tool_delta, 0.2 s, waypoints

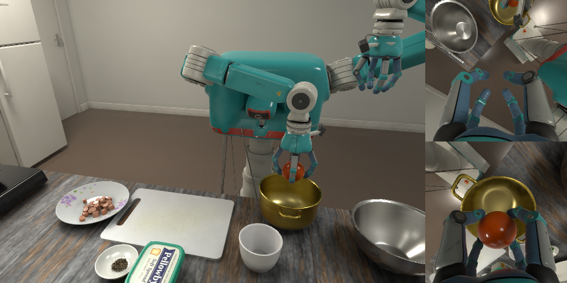R 221 401 647, 1 100 -1, -30 0 -95, 54, tips 0 -33 123, 33 0 123, 0 35 123, -32 0 124. L 419 174 702, 0 100 0, -98 1 22, 36, tips 0 25 123, 25 0 123, 0 -24 123, -25 0 123. Camera 551, 0 43 90, 100 0 0

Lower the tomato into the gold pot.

R500500499500499500485t500506499i490500498m500490498r510500498 L500500500500500500501t500500500i500500500m500500500r500500500
